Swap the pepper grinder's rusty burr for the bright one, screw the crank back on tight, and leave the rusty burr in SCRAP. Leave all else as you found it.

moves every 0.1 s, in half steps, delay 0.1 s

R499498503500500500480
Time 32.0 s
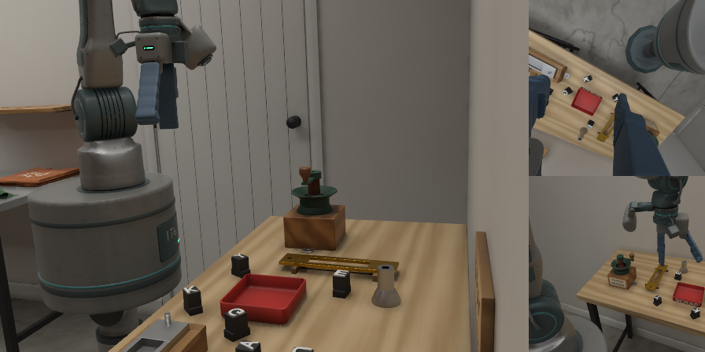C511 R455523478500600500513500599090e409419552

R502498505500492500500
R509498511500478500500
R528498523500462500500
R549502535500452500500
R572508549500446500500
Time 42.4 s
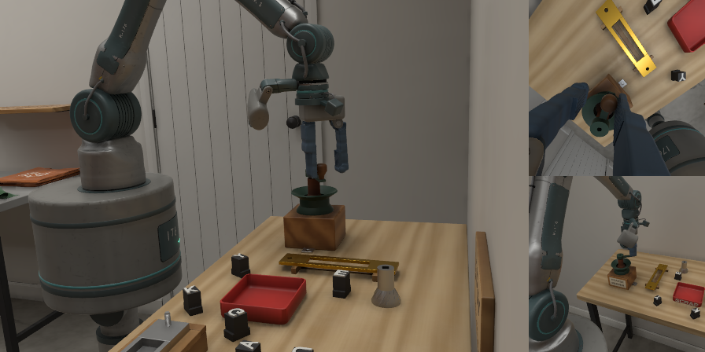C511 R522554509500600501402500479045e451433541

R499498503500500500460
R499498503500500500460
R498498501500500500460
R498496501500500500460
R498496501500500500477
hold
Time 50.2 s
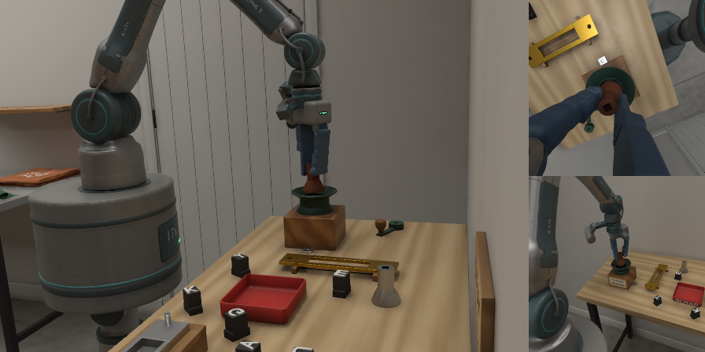C511 R520555527500600500454500589025e450431549

R493422484500504500500
R485448463500508500500
R477480434500510500500
R470500415498512501500
R466518404498514501500
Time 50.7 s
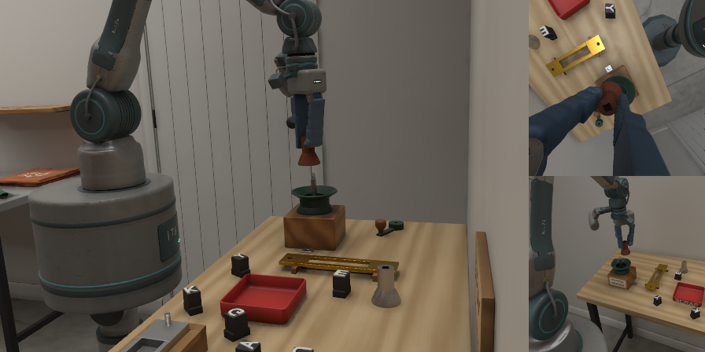C511 R516542515500600501460499592025e441427547

R464524404498516501500
R464530404498516501500
R465532406497516499500
R465536408497518499500
R466538410497518499500
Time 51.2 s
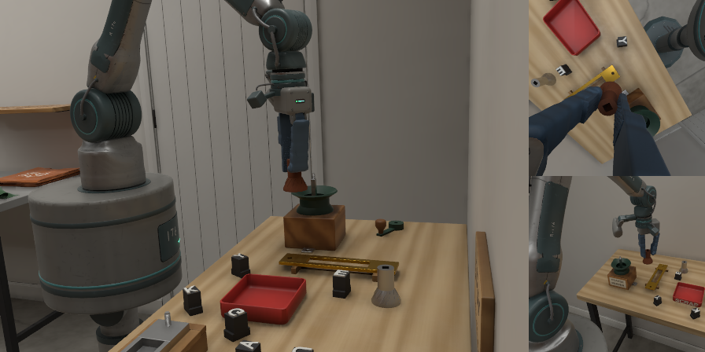C511 R508550490500600501474500597025e443431535

R467540412498518501500
R467542412498518501500
R467544412498518501500
R468546414497516499500
R469550415497514499500
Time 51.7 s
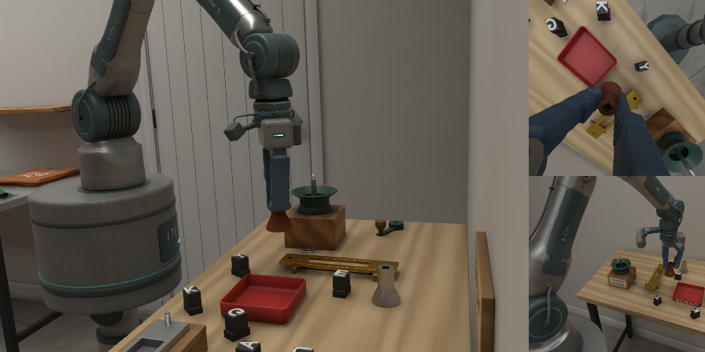C511 R500561468500600501488499599025e445437523

R471550421497514499500
R476548436500512500500
R485540456498510501500
R491528480
R496516495
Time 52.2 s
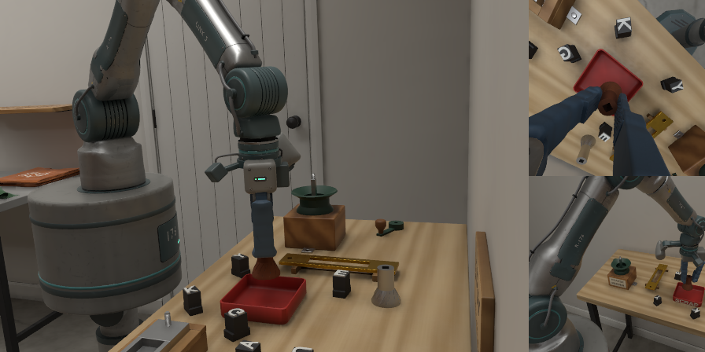C511 R494574452500600500499500600025e447447509

R499506503499500498500
hold
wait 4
R497494503
hold
R499494503
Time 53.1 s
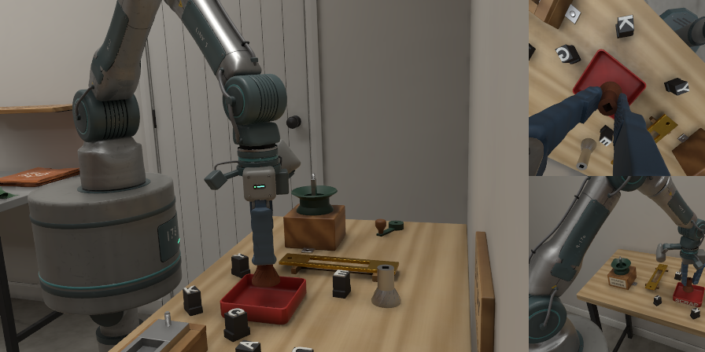C511 R494576451500600500499500600025e448448508

hold
hold
R497504503
R497514503
R499524503
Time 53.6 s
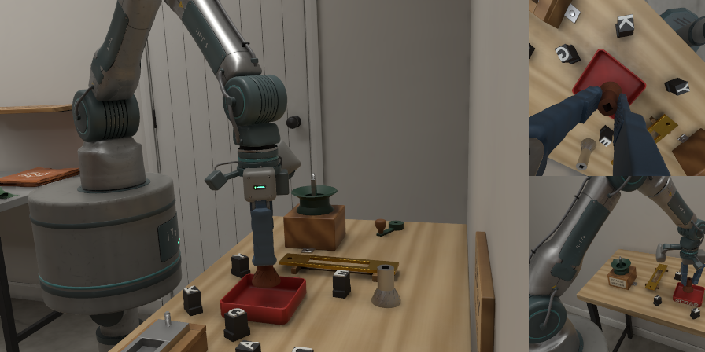C511 R494577452500600500499500600025e448448508

R498528501
R498526501
R497518503
R499510503
R499508503500500500513
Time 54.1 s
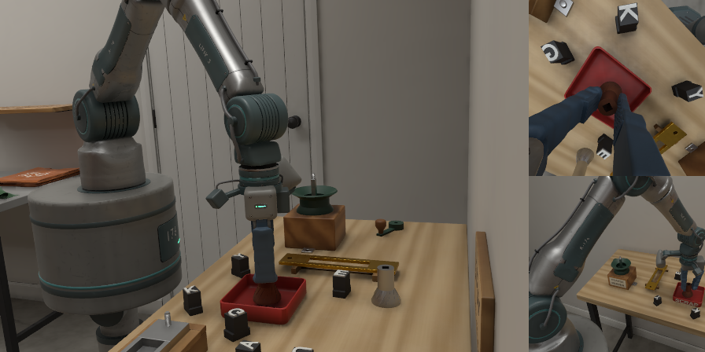C511 R494584452500600500499500600025e450452505

hold
hold
hold
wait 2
R498494505
R499490507
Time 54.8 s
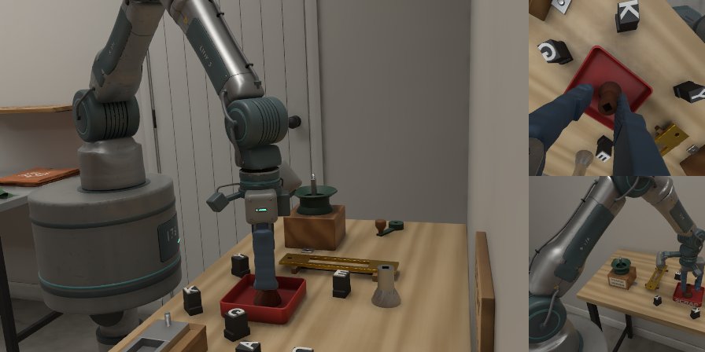C511 R494585452500600500499500600038e451453504

R498482505
R497474503
R496460502
R503448501498500501506
R522442501498504501500
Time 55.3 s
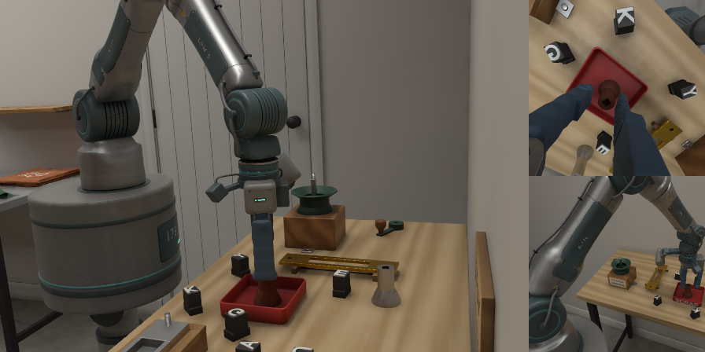C511 R494578452500600500499500600038e449448508

R547450501500508500500
R575466497500514500500
R597482496500516500500
R608494496500518500500
R608500496499518498500
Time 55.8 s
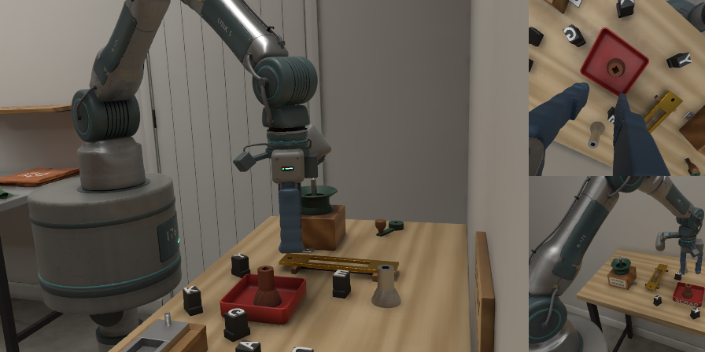C511 R509570451500600500508500600044e454451509

R606506496499518498500
R604510497499520498500
R592516496499518498500
R575518497499516498500
R548514498499514498500
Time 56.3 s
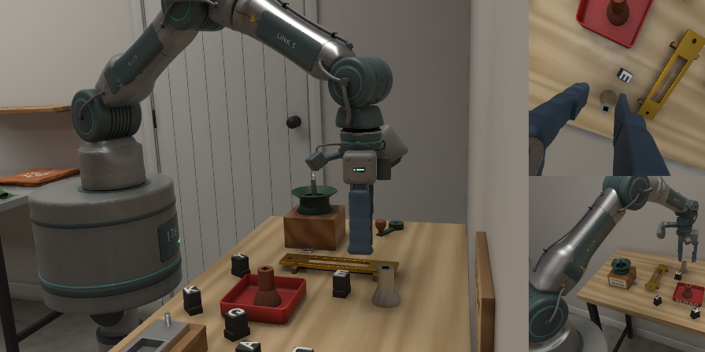C511 R536572450499600500524500597044e469468507

R527510501499512498500
R510508502
R503506501
R498502501
hold
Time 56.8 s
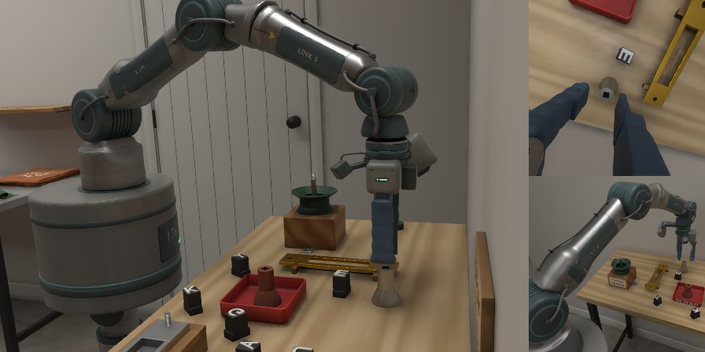C511 R543576450500600500532500595044e474476506

hold
hold
R498504501
R497514499
R495526498498502501500
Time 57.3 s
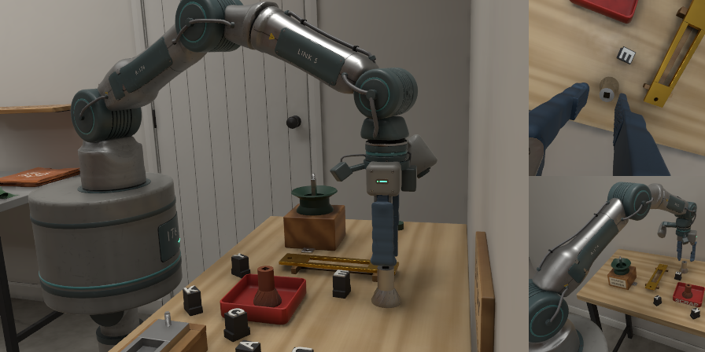C511 R543577449500600500532500595044e474477506

R495532498
R496530500
R497524499
R497514499
R497508499
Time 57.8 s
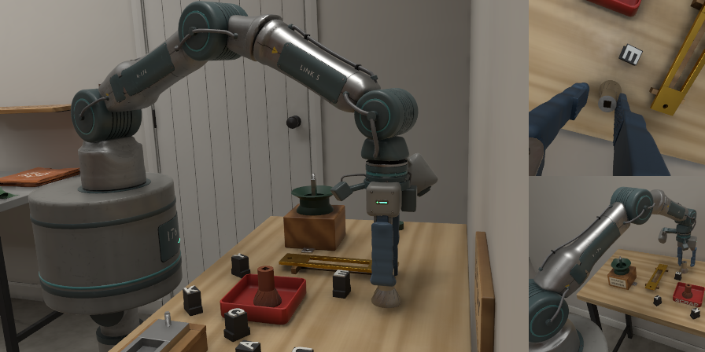C511 R543585448499600500533501595044e475481504

R498502501
hold
R497498503500500500460
R497496503500500500460
R496496502499500498460
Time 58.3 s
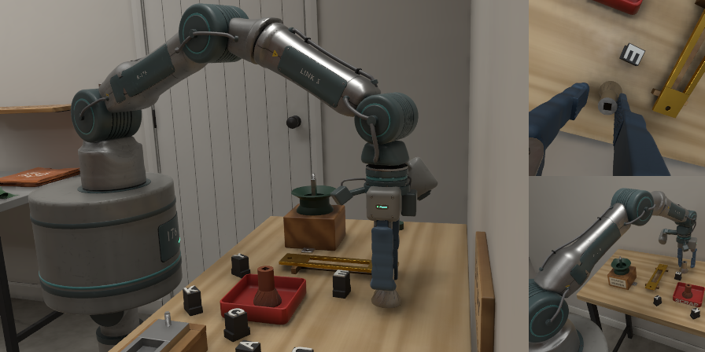C511 R543586448499600500533501595044e475482504

R498496501
R499496503500500500472
R499498503
hold
hold
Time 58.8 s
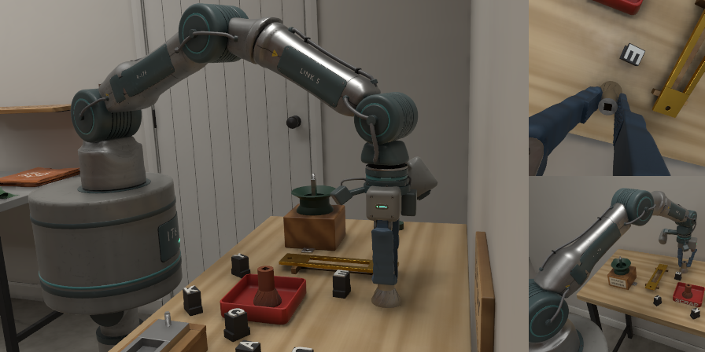C511 R543586448500600500533500595025e475482504

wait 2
R497484503
R496468506500502500500
R494440520499512498500
R488422541500526500500
R483416565500538500500
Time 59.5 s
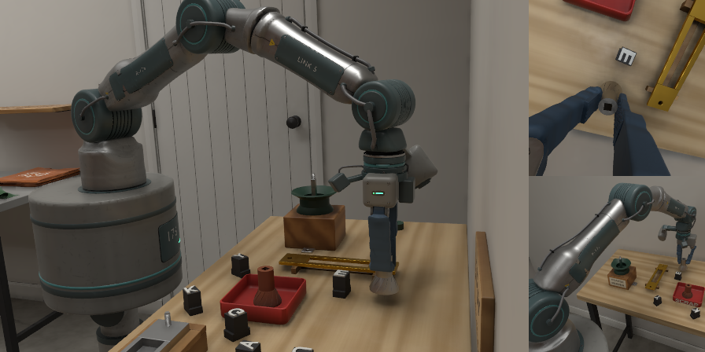C511 R542578450500600500538500593025e474477505

R478426582500546500500
R476434592500552500500
R475438595500556500500
R474444599501560502500
R474446599501564502500
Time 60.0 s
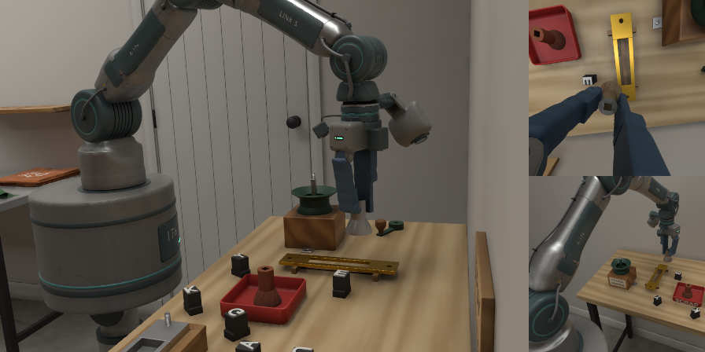C511 R536560474500600500578500563025e465451522

R475450601500566500500
R473452602500566500500
R472456604501566502500
R472458604501566502500
R472462604500564500500
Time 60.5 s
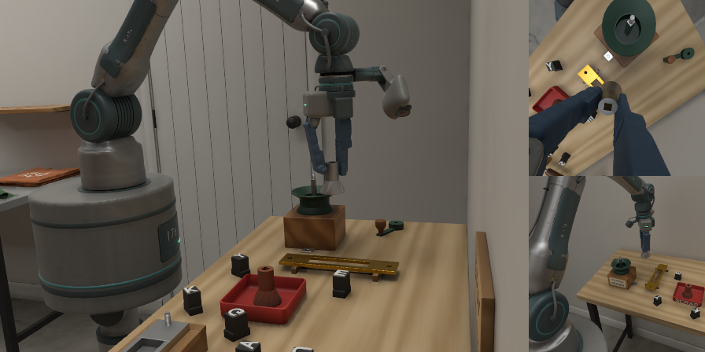C511 R531550497500600500599500514025e457439534

R473464602500560500500
R476472592501554502500
R481482579501548502500
R487494554501542502500
R492502530500534500500
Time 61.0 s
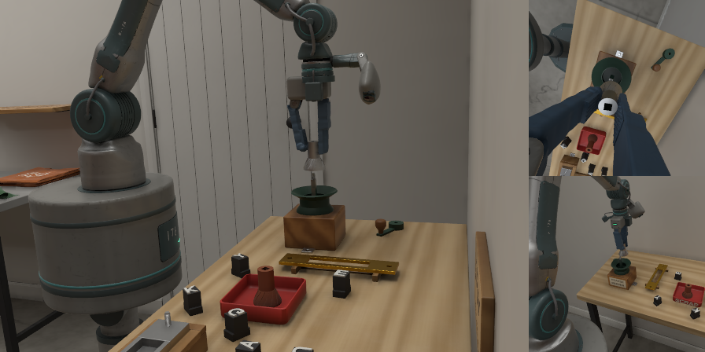C511 R525544522500600500593500462025e447430548

R496506511500520500500
R497504503
R498500501
hold
hold
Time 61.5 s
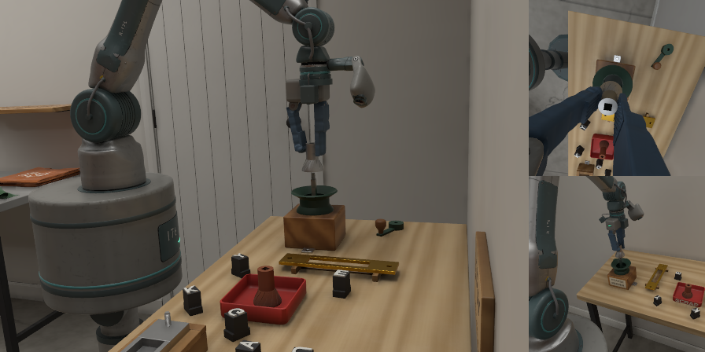C511 R525546523500600500589500454025e448430549

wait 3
R498498501
hold
hold
R496496502
hold
hold
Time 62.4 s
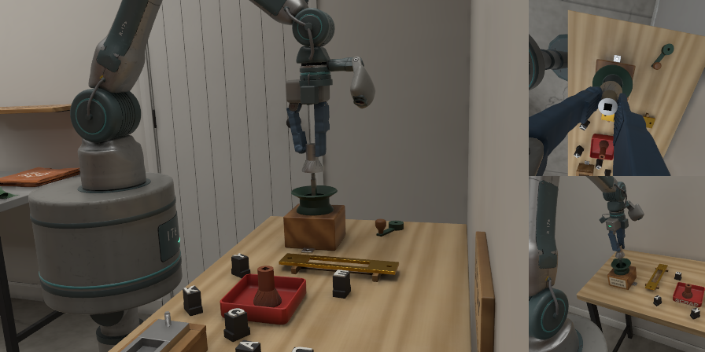C511 R524546523500600500589500454025e448430549

R498500501
R498506501
R498512501
R498516501
R498518501
R496522502
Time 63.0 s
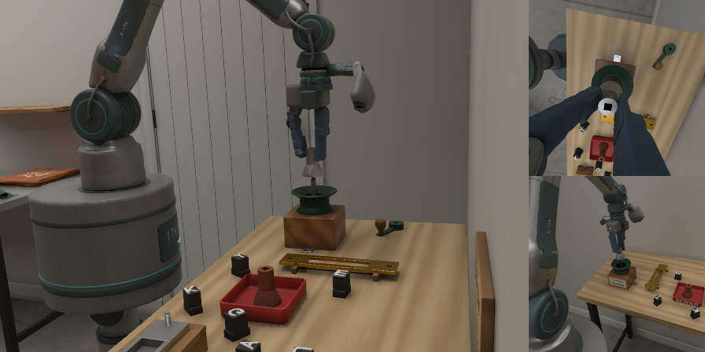C511 R525549523500600500589500454025e449431548

R496530502
R496538502
R496544502
R496540502
R496534502
